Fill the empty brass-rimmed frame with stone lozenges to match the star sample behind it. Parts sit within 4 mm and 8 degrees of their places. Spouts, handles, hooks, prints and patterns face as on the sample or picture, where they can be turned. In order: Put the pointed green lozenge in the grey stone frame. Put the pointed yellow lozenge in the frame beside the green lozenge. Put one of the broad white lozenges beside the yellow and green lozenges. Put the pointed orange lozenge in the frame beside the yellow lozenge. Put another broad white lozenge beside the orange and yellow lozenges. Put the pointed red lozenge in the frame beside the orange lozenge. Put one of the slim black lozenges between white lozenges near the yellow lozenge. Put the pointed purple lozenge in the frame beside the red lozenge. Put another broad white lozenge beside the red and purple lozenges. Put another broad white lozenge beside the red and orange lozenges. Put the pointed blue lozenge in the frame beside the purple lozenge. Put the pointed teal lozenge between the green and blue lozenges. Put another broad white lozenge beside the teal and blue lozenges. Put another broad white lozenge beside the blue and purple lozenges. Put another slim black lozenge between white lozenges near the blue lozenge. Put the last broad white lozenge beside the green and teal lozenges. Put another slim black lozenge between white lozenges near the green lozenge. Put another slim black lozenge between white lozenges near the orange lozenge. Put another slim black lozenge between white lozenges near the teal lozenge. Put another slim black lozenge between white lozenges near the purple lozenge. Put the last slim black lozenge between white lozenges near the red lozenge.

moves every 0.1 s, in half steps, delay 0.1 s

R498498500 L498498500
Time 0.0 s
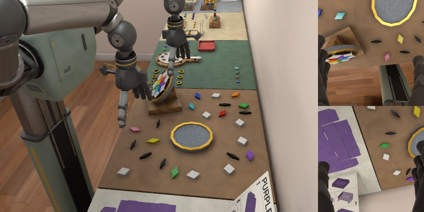C535 R469631436500600500536500593126t500425645i523574647m500574647r477574647e422539380 L506637516499600500464500407126t500576645i523426647m500426647r477426647e486547585

Li500498499r500498499
Li500490495r500490495
R496500500 Li500486493r500486493
Li500480489r500480489
Li500485491r500485491
Li500487491r500487491
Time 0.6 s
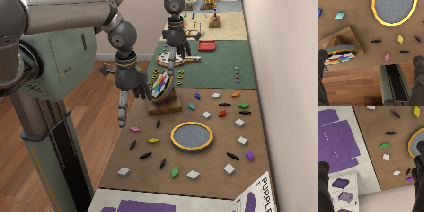C535 R469631436500600500536500593126t500425645i523574647m500574647r477574647e423539380 L506637516499600500464500407126t500576645i523409638m500426647r477409638e486547585

Li500491492r500491492
hold
hold
B499501496
Li500499500r500499500 B497503487
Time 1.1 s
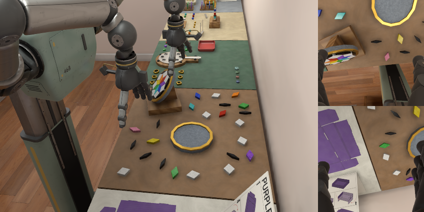C535 R469631436500600500536500593126t500425645i523574647m500574647r477574647e423539380 L506637516499600500464500407126t500576645i523398629m500426647r477398629e486547585

Li500500501r500500501 B494505475
L494498500i500500501r500500501 B492508463
B490511452
B487513442
Li500499499r500499499 B485514434
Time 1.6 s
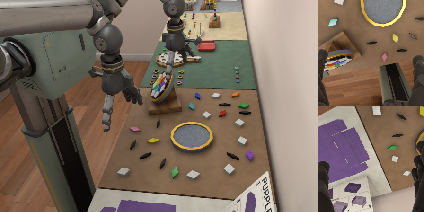C535 R458631431500600500548500588126t500425645i523574647m500574647r477574647e408539382 L505637505499600500452500412126t500576645i523398630m500426647r477398630e493547578

B485515429
B484517425
B484517425
B484517424
B485516428
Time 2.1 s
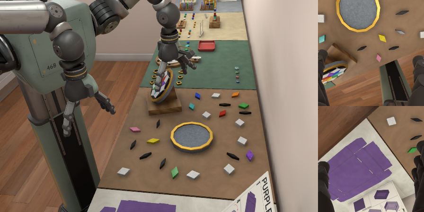C535 R434631425500600500570500571126t500425645i523574647m500574647r477574647e372539391 L499637484499600500430500429126t500576645i523399630m500426647r477399630e507547558

B486515434
B488513442
B490510451
B492508462
B494505474
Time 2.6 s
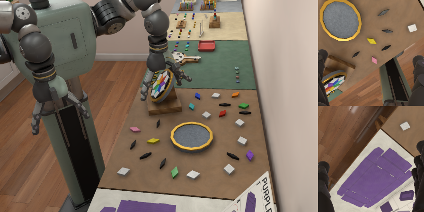C535 R414631426500600500584500554126t500425645i523574647m500574647r477574647e345539407 L491637469500600501416500446126t500576645i523399630m500426647r477399630e515547537

B497503487
hold
hold
hold
hold
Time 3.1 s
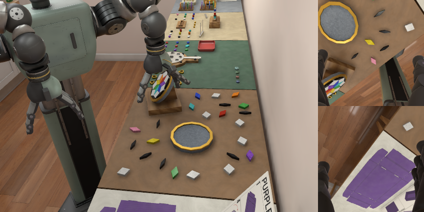C535 R411631426500600500586500551126t500425645i523574647m500574647r477574647e340539412 L489637466499600501414500449126t500576645i523399630m500426647r477399630e516547533

hold
L497502503t500498500m500502500
L498506501t500495500m500506500
L498504501t500491500m500509500
Lt500490500m500510500
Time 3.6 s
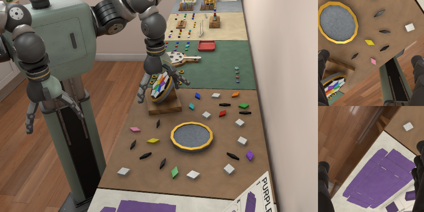C535 R411631426500600500586500551126t500425645i523574647m500574647r477574647e340539412 L489638466500600501414500449124t500572645i523399630m500430647r477399630e516547533

Lt500490500m500510500
Lt500492500m500510500
Lt500493500m500511500
Lt500494500m500511500
L497498503t500494499m500511500
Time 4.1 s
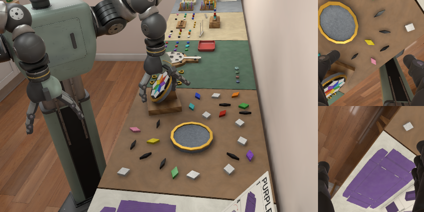C535 R411631426500600500586500551126t500425645i523574647m500574647r477574647e340539412 L489638467500600501414500449095t500559646i523399630m500446647r477399630e516548533

Lt500493499m500506499
L496498501t500492499m500504500
Lt500492500m500503499
L497498503t500493499m500501500
Lt500495500i500500499m500514499r500500499
